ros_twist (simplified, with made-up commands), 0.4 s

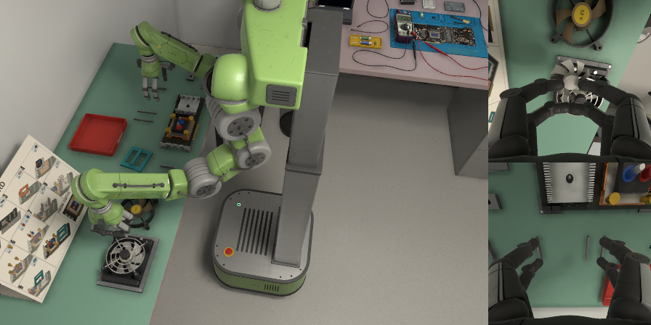R 482 -225 101, 0 0 -100, -1 100 0, 92, tips 19 -54 147, 18 54 147, -18 54 147, -18 -54 146. L 422 396 114, 0 0 -100, -99 -14 0, 17, tips 18 18 131, 18 -15 131, -18 -6 127, -18 6 127. Base. Camera -68 902 1295, 10 -57 -82, -98 -18 0

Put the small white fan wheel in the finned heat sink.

right_twist: {linear: {x: -0.003, y: -0.005, z: 0.000}, angular: {x: 0.00, y: 0.00, z: 0.00}}
right_gripper: {position: 0.092}
right_thumb: {thumb_x: 0.000, thumb_y: 0.000, thumb_z: 0.000}
right_index: {index_x: 0.000, index_y: 0.000, index_z: 0.000}
right_middle: {middle_x: 0.000, middle_y: 0.000, middle_z: 0.000}
right_ring: {ring_x: 0.000, ring_y: 0.000, ring_z: 0.000}
left_twist: {linear: {x: -0.003, y: -0.005, z: 0.002}, angular: {x: 0.01, y: 0.00, z: 0.00}}
left_gripper: {position: 0.003}
left_thumb: {thumb_x: 0.000, thumb_y: 0.000, thumb_z: 0.000}
left_index: {index_x: 0.000, index_y: 0.000, index_z: 0.000}
left_middle: {middle_x: 0.000, middle_y: 0.000, middle_z: 0.000}
left_ring: {ring_x: 0.000, ring_y: 0.000, ring_z: 0.000}
cmd_vel: {linear: {x: -0.088, y: -0.172}, angular: {z: 0.000}}
